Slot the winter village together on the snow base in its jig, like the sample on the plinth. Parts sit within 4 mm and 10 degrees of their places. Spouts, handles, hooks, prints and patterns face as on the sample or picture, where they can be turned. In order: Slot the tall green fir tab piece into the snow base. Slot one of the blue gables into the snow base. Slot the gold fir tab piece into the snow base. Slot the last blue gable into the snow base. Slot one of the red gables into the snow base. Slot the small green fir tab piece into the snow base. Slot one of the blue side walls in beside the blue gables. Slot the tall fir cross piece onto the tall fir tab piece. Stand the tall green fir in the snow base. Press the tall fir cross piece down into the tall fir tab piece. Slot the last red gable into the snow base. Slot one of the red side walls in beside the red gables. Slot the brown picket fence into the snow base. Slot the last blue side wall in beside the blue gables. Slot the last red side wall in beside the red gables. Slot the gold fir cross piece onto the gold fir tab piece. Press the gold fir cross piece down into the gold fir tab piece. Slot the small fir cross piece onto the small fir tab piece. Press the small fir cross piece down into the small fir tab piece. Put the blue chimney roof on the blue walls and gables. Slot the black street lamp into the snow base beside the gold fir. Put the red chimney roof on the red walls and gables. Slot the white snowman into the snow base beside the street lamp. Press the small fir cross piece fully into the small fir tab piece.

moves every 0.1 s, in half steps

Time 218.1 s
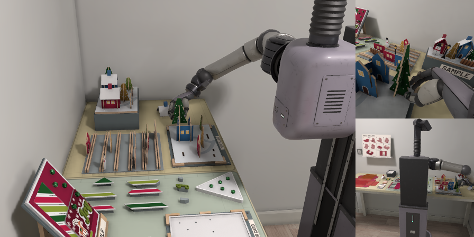C526 R504644551498583444400497499014t513526604i520553606m505552606r492534555e583569549

R495424511543494499500
R491416506544494500500
R491412499546494501500
R491410491546494501500
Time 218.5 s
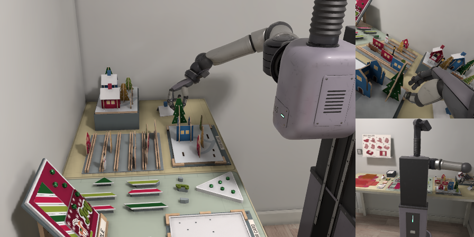C526 R503632553499593464400498495014t513526604i520553606m505552606r492534555e589562548

R491412481546494501500
R489416475544494500500
R487430463543494499500
R486446455540494499500
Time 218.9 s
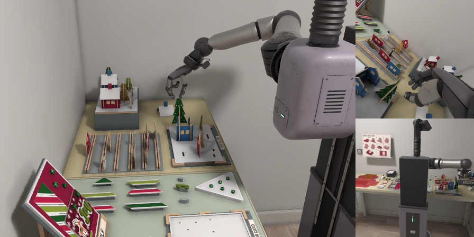C526 R501619551500599487400499492014t513526604i520553606m505552606r492534555e593553546

R486468448529494501500
R488488449
R493500463
R496504478
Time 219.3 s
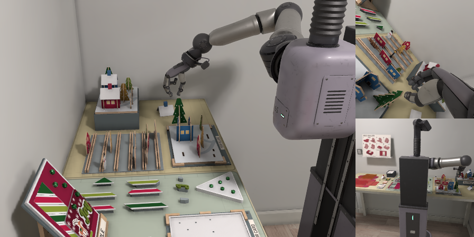C526 R500616544500600500401500489014t513526604i520553606m505552606r492534555e592547545

R498504489500500500500
hold
hold
hold
hold
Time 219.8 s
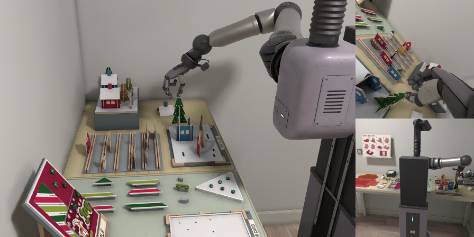C526 R500617543500600500401500489014t513526604i520553606m505552606r492534555e592547545

hold
hold
R501498498
R504498498
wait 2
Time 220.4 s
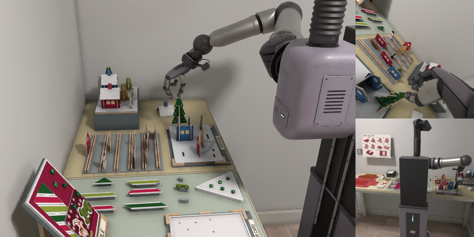C526 R500616543500600500401500489014t513526604i520553606m505552606r492534555e592547545

R501502498
hold
R500506497
R500510497
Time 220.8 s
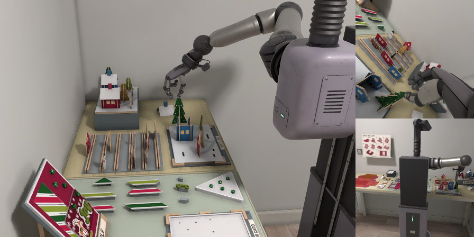C526 R500617543500600500401500489014t513526604i520553606m505552606r492534555e593547545

R501514498
R503518500
R503520500
R504522498
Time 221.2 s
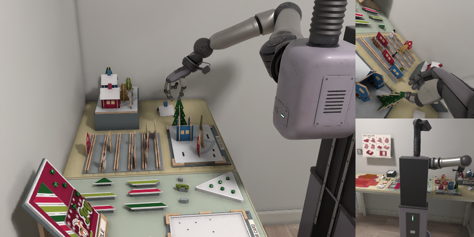C526 R501620543500600500401500489014t513526604i520553606m505552606r492534555e592547545

R504522498
R504522498
R504522501
R503520500
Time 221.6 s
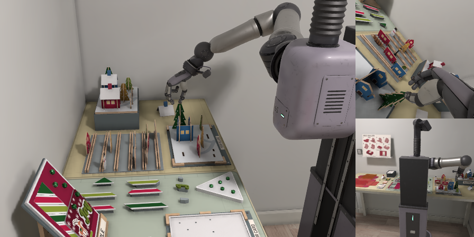C526 R501623543500600500401500489014t513526604i520553606m505552606r492534555e591548545

R503518500
R501514498t499500501
hold
hold
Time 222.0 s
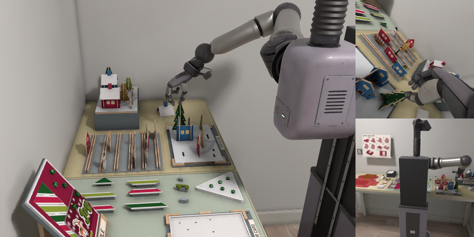C526 R502624543500600500401500489012t512528605i520553606m505552606r492534555e591548546

hold
hold
Rt500497501
hold
Rt500496500
Rt501496500
hold
hold
Rt500496501
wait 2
R500504497
R500498497
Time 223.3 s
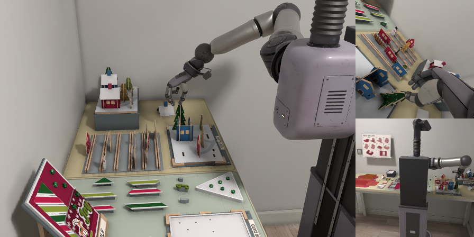C526 R502624543500600500401500489013t513527604i520553606m505552606r492534555e591548546

R498496499t500495502
R498492499
R500482497
R496472495
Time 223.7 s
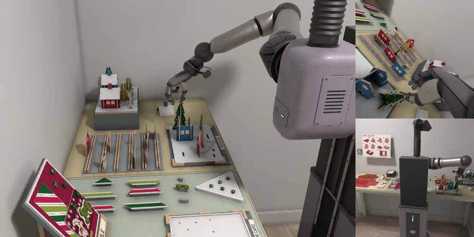C526 R502623543500600500401500489018t513522606i520553606m505552606r492534555e591548545

R478466486t500502500
R456470473500502500500t500503499
R428484460t500503499
R409496449t500502499
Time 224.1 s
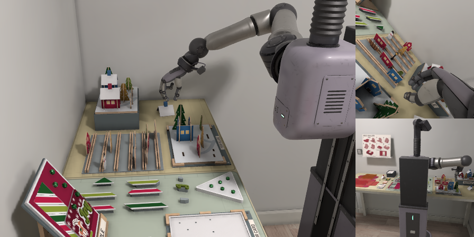C526 R495619540500600500401500490015t513525605i520553606m505552606r492534555e588548546

R392506441500502500500
R384510435
R379512432502504501500
R377512431502504501500
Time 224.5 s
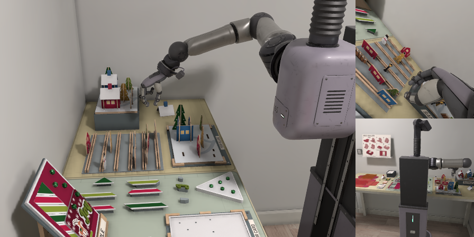C526 R477620530501600500400501491014t513526605i520553606m505552606r492534555e572556549

R376512429
R377512431
R377512431500504500500
R377512431e383568454
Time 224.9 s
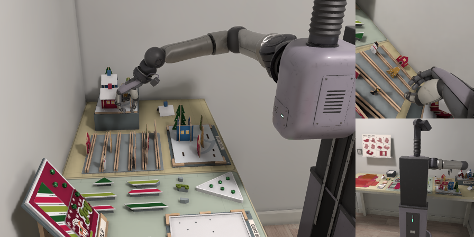C526 R458623520501600500400501493014t513526605i520553606m505552606r492534555e553567547

R379510432
R383512433500502503500
R393512437500502503500
R402510441
